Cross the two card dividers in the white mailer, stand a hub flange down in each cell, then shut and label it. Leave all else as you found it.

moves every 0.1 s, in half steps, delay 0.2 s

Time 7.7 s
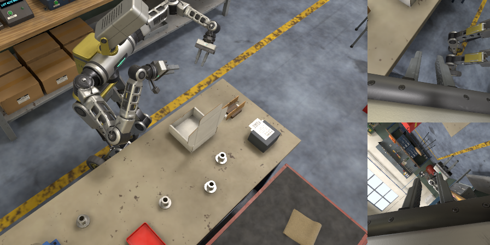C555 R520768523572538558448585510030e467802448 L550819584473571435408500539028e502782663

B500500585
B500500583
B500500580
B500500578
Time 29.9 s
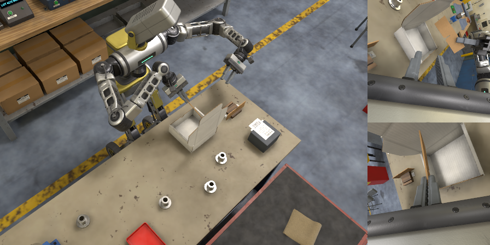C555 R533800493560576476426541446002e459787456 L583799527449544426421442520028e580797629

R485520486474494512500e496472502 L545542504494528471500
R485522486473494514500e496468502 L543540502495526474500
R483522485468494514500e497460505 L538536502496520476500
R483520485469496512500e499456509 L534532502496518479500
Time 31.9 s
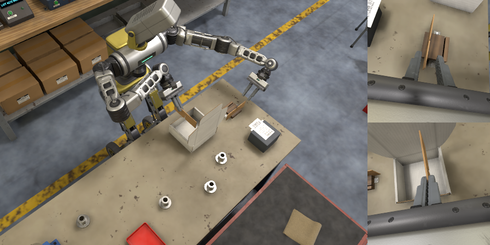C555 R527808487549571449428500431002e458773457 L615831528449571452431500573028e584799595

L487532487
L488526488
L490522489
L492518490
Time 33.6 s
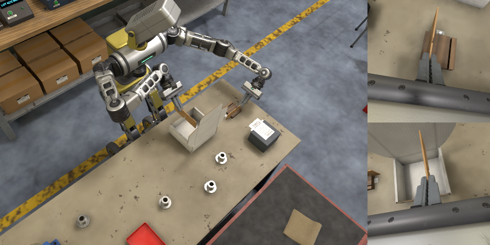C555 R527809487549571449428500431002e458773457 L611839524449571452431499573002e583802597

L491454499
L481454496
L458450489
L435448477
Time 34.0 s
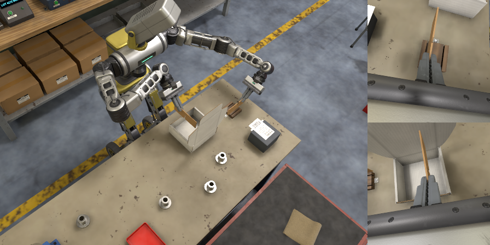C555 R527808487549571449428500431002e458773457 L609828524449571452431500573002e584799599

L416460461
L407476449
L403490444499498502500
L404498442
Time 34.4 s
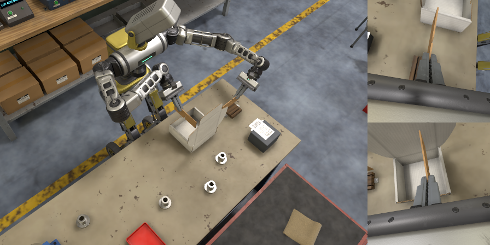C555 R527808487549571449427500431002e458773457 L594819518449571452431500573002e584799602

L405504440e499504478
L407506437
L407510437
L409514438
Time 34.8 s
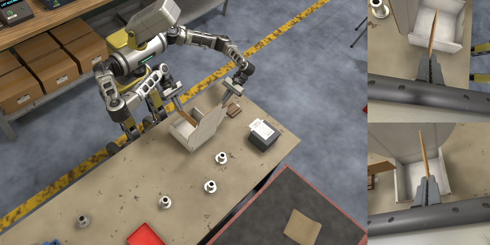C555 R527808487549571449427500431002e458773457 L576819507449571451430500572002e584800600

L417514443
L428514452
L451526468
R511498509 L466544479
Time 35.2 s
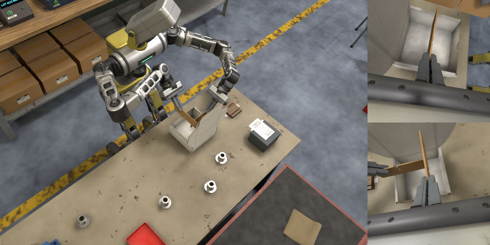C555 R527808487549571449427500431002e458773457 L557821494449571451431499572002e583801590

R523510512 L479562488
R538526514 L487568494501504498500
R552540515 L489560498
R558546516 L490550501
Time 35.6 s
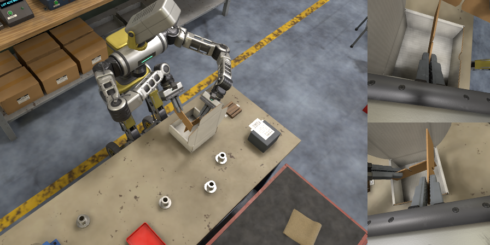C555 R527811487545571446425497434008e461774458 L551831489450570450429499570003e581807588

R555550514 L488540500
R546550513 L488530500
R531546511 L488514497
R520544510 L487514499
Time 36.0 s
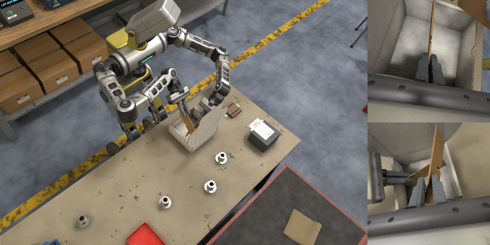C555 R535819488544571446424497435015e467778460 L551840489450571450428499569004e581810589

R507526500
L497514501
hold
hold
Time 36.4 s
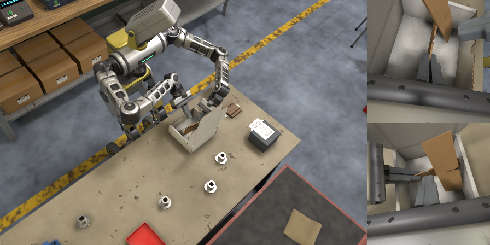C555 R540827489548571448427500432000e469783461 L550840489450571451430501572002e580810588

R501500498500500500500 L501500498500500500500
hold
hold
hold
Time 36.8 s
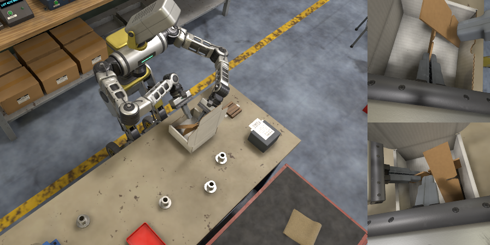C555 R540827489549571448427500431000e469783461 L550840489450571451430501572002e580810587

hold
R493482508501498498500
R489464514504494498510
R490466513509486489507
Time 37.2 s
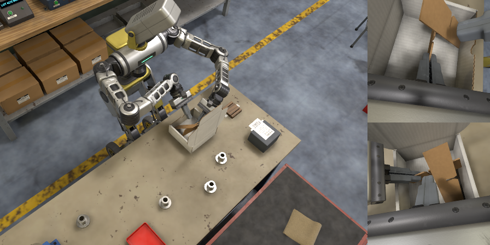C555 R539827489549571448427500431000e469783461 L550840489450571451430501572002e580810588

R496478507515478483500
R498486503518474483500
R500484500519472481506
R499484495520470479500
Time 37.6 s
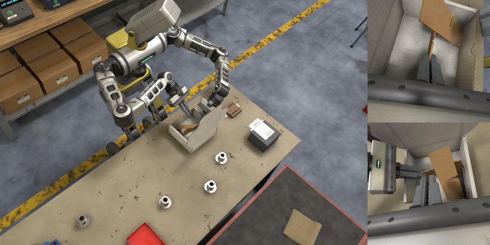C555 R538820492560569461437512424004e462782457 L550840489450571451430501572002e580810588

R496484491520470479508
R497484486519472481500
R495484481519472481504
R495486474519470481500e407516495
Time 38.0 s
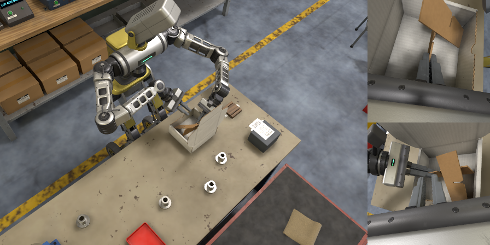C555 R537816490577562487460533415013e440789451 L550840489450571451430501572002e580810588

R494488468520470479504e415508502
R495492466520470479500
R494494464517472480500
R495498466516476482500
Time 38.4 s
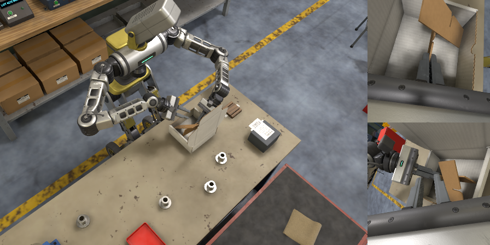C555 R536814485585552510481547414021e425791450 L550840489450571451430501572002e580810588

R495504469515478483500
R497512470514478485500 L500502500
R497518470514476485500
R495528474516474482500
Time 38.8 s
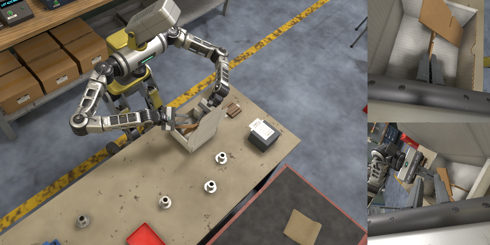C555 R535815476587537532505559419021e415797452 L550840489450571451430501572002e580810588

R496534476517472480500
R497536482514476480500
R500530488512480484500
R499518495508488491500
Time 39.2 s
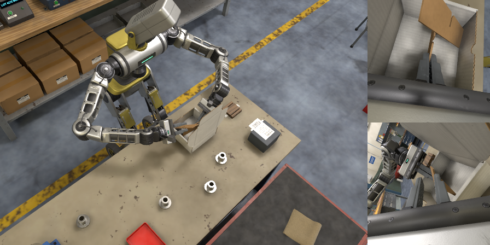C555 R534821471584523550525565428021e416809454 L550840489450571451430501572002e580810588

hold
hold
hold
R515502509499500502500
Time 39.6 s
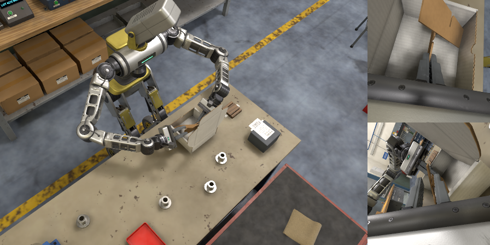C555 R534824470581516557534567434021e419816456 L550840489450571451430501572002e580810588

R528504519
R533506522499500502500
R528508519
R525506517
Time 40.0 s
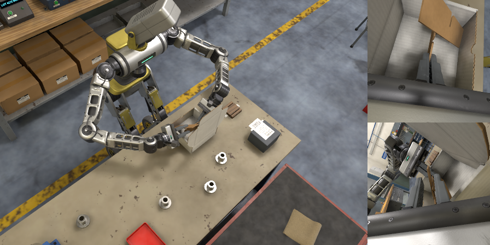C555 R538825473581517557533567433021e423816455 L550840489450571451430501572002e580810588

R523504516
R515502509
hold
hold
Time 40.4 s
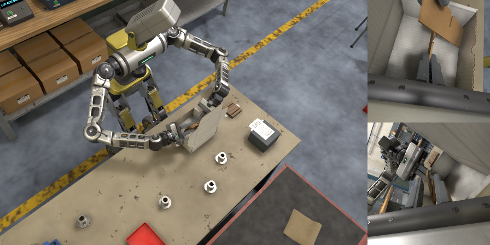C555 R543825477581517557533567433021e427817455 L550840489450571451430501572002e580810588

R498500499500500500479
hold
hold
hold
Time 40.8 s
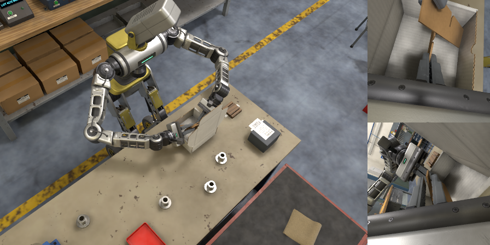C555 R543825476581517556533567433002e427817455 L550840489450571451430501572002e580810588

R500502500
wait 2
R499480497
R500456496
R501434491501500498500
R500428488508502495500
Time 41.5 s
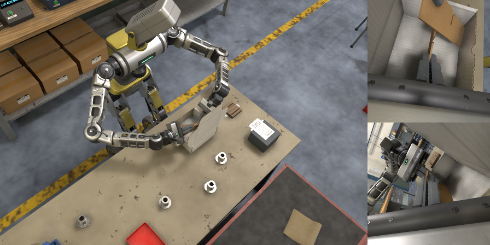C555 R543821476581517556533567433002e427815454 L550840489450571451430501572002e580810588

R496426484517506487500
R492430481525510482500
R490436478530510478500
R487440476530510478500
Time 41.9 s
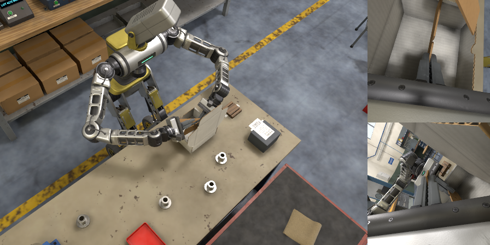C555 R542808473583508555535570438002e426813454 L550840489450571451430501572002e580810588

R483444474530510478500
R482446473530512478500
R478452470532512477500e484530518 L500502500506500494500
R476456467532510477500e485534521 L501502498512500488500
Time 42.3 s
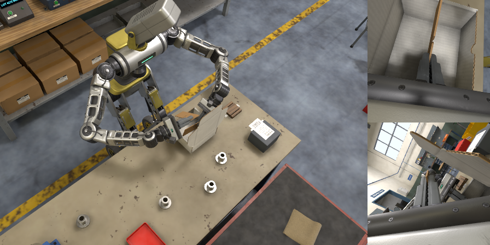C555 R539794467587480546543576452002e422820457 L550840489450571451430501572002e580810588

R472460465530510478500 L501502498516502484500
R471464464530510478500 L501504498516502484500
R471466466527510479500 L501502498516502484500
R475470468526510480500 L503502499516502484500
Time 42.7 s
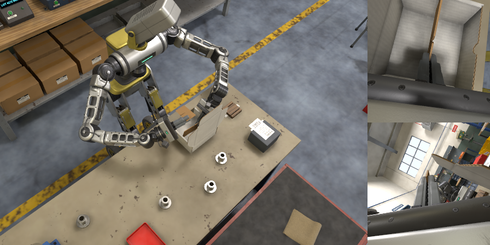C555 R534786461585460534551578464002e420825460 L551840489456580458431500572002e580807584

R476474469524508484500 L503500499515502483500
R475478471521508485500 L503500499513500487500
R479480473521508485500 L501500498507500492500
R482482475518506485500
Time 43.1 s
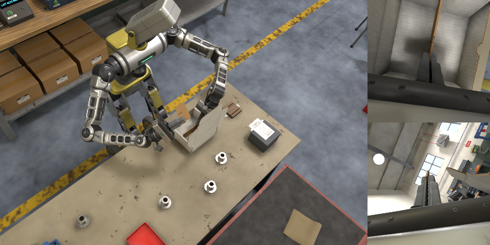C555 R527779453580442518560576476002e419835467 L551841489466589469432500573002e579801577

R490488485511504493500
R496496495504502498500
hold
hold
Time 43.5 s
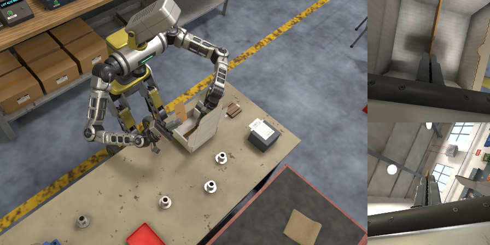C555 R525777450576436510564574480002e421839469 L551841488467590470432500573002e579801576

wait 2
L500508500
L497512501501500498516
L497510501
hold
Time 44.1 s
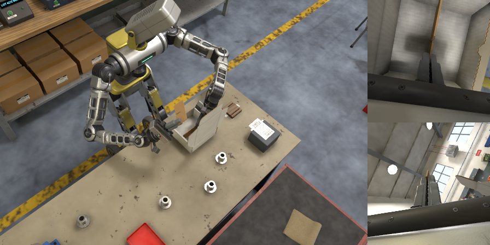C555 R525777450576436510565574480002e421839470 L551842489468590470432500573002e579801576

hold
hold
hold
L501496498
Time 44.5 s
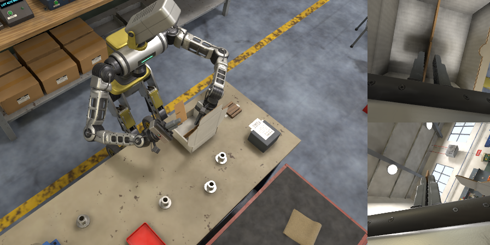C555 R525777450576436510565574480002e421839470 L551843489468590470432500573018e579801576

L501490498
L501486498
L503488499
hold
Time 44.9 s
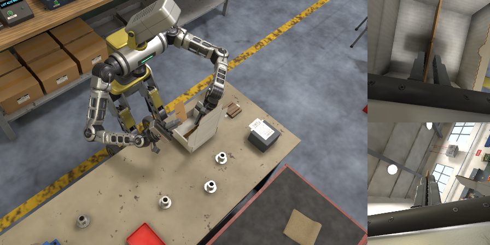C555 R525777450576436510565574480002e421839470 L551841488468590470432500573018e579800576

L501498498
hold
hold
L500496500
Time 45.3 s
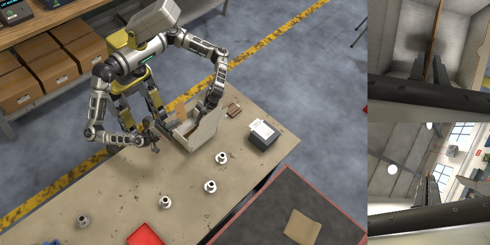C555 R525777450576436510565574480002e421839470 L551840488468590470432500573018e579800576

L500478500
L499458502499500502500
L495440501498496508500
L491432504498490515503
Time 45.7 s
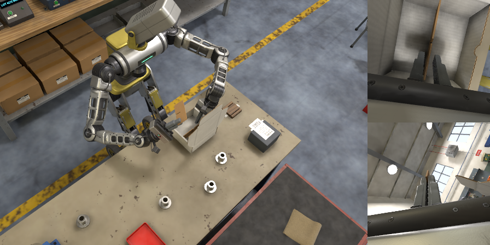C555 R525777450576436510565574480002e421839470 L551836488468590470432500573018e579798575

L488430504497484521500
L485434505494482525500
L486444503494484522500
L487456502496486519500
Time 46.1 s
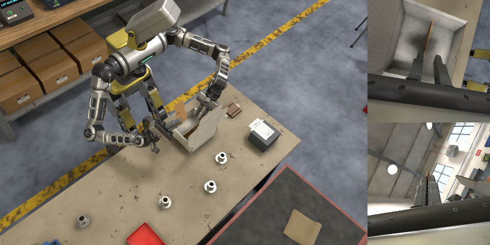C555 R525777450576436510565574480002e421839470 L549821489459583463425492566021e580795578

L487456499495486520500
L487450499495484523503
L486446501493480526500
L482442499492478528503
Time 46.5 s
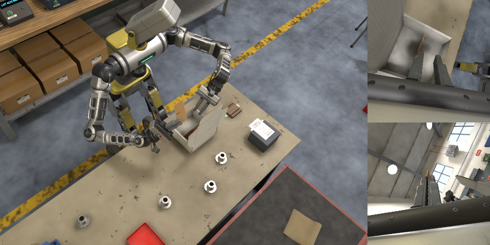C555 R525777450576436510565574480002e421839470 L546811489451575456420482558022e581795581

L483442497494480529500
L484444495494480529500
L484448495492478528500
L483448494491478530503
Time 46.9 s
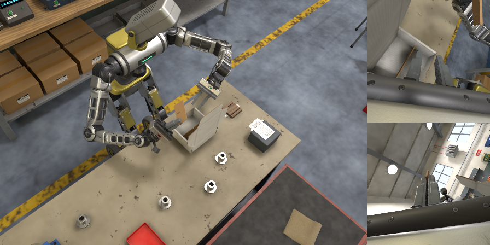C555 R525777450576436510565574480002e421839470 L543800489445564446418470548025e582795584

L482452491493480531500
L485456491494480529500
L485460491492478528500
R500500500 L482462491492478528500
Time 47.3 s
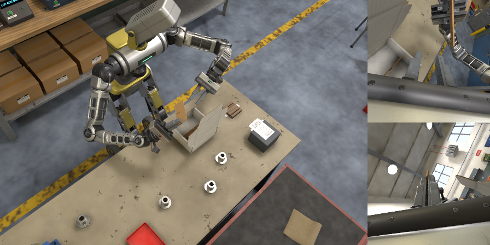C555 R525777450576436510565574480002e421839470 L539790487442548434419454536028e583796587

L482470491493482526500
L485476491494482525500
L484482488494480525500e504496516
L481486489494480525500
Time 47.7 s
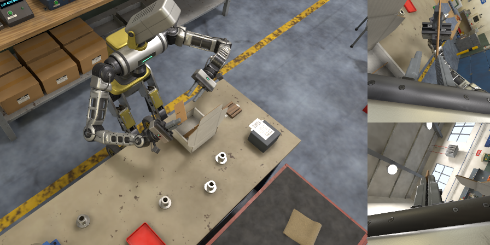C555 R525777450576436510565574480002e421839470 L535782485446532422426438526028e583796590

L482490491494484522500
L485494493494488517500
L493500496497492512500
hold
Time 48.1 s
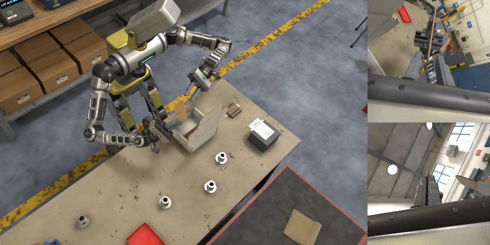C555 R525777450576436510565574480002e421839469 L532779483451520415434428520028e584795592

L500500500500500500500
hold
hold
hold
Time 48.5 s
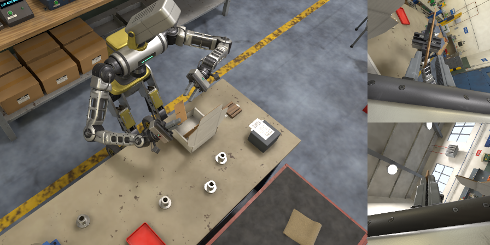C555 R525777450576436510565574480002e421839469 L531779483452519414435426520028e584796592

hold
hold
hold
hold
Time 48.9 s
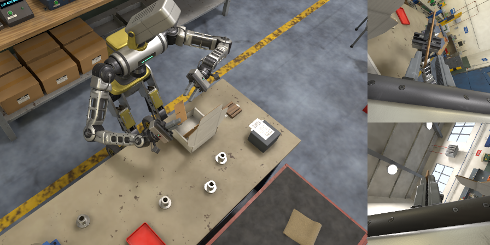C555 R525777450576436510565574480002e421839469 L531779483452519414435427520028e584796592

hold
hold
hold
hold
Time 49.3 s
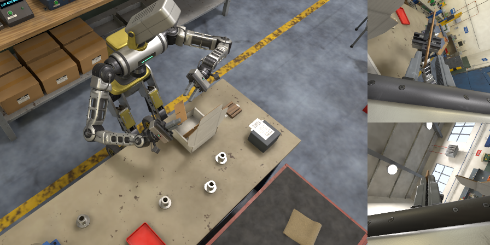C555 R525777450576436510565574480002e421839469 L531779483452519414435427520028e584796592

hold
L491504483
L482508468
L475510459
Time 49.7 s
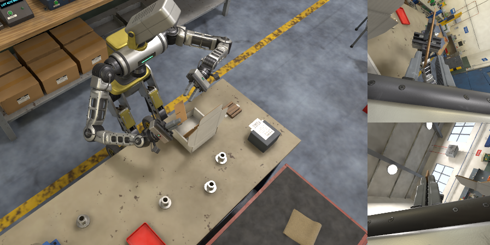C555 R525777450576436510565574480002e421839469 L531780482452519414435427520028e583795591

L477510461
L482508468
L487506476
L494502487
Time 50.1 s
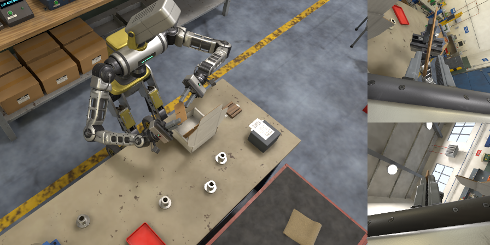C555 R525777450576436510565574480002e421839469 L526782474452519414435427520028e582795582

hold
L500500500
L500500500500500500472
hold
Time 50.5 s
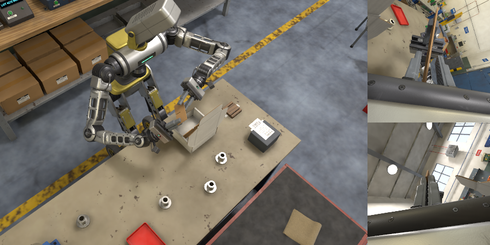C555 R525777450576436510565574480002e421839469 L525782472452519414435427520028e581795581

hold
hold
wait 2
R500500500500500500526
hold
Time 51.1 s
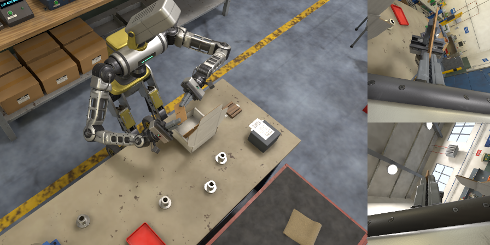C555 R525777450576436510565574480002e421839469 L525782472452519414435427520002e581795581

hold
hold
R491508499
R474522496
R465530495495498501500
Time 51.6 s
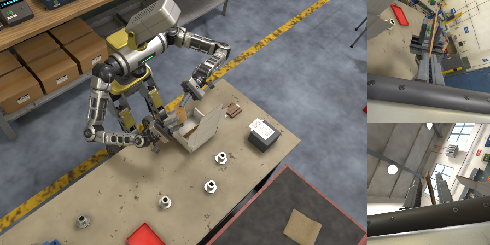C555 R525777450576436510565574480028e420840470 L525782472452519414435427520002e581795581

R468530499485496505500
R479524504475494506500
R490518508469492509500
R497514510466490510500 L500508504504496498500
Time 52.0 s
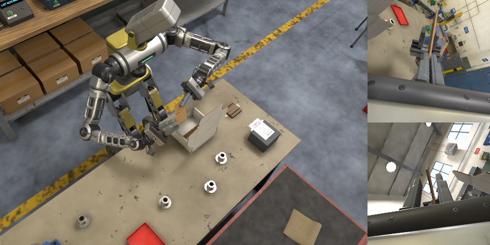C555 R518783450577439516563574476028e413838470 L525782472452519414435427520002e581795581

R498516511465490512500 L503520514511490490500
R501518514466490510500 L505532522515484483500
R501520517466492510500 L507536527519478481500
R506522518466492510500 L507540527520476479500
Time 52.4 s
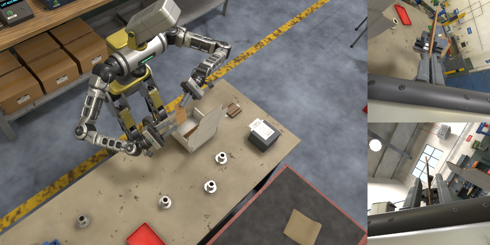C555 R517786452580451535560571463028e412830465 L525785474457525413431429513002e582792583

R506524518466492510500 L509540528520476479500
R508526519469490509500 L510540527520478479500
R508528521468490511500 L510538527521478480500e496472491
R511530521466492510500 L509538524521478480500e493468484
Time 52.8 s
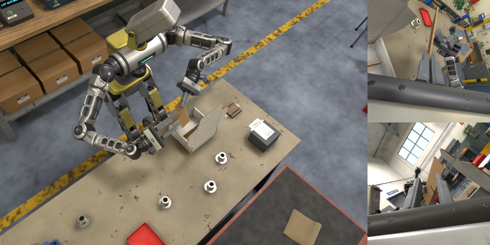C555 R518791456580467551558564450028e413825461 L527793480478542412420440491002e582787583

R513532522464492509500 L510538522520478479500e490472478
R514536523463490511500 L512536519519480481500e490474478
R514536523465490512500 L511528516515482483500e490480478
R515536521466492510500 L511528513515482483500e489482475
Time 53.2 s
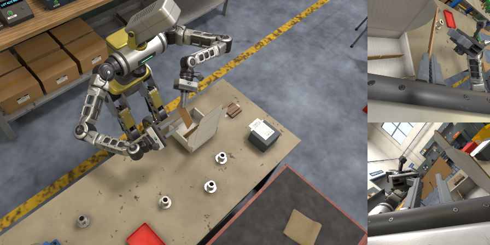C555 R521798460578487562558554439028e416821459 L529801485499557418416455470002e580781580

R518538520466492510500 L513534513518480483500
R518538520465490512500 L516538512521478480500
R516538519465490512500 L519540511521478480500
R517538518466490510500 L521540508520478479500
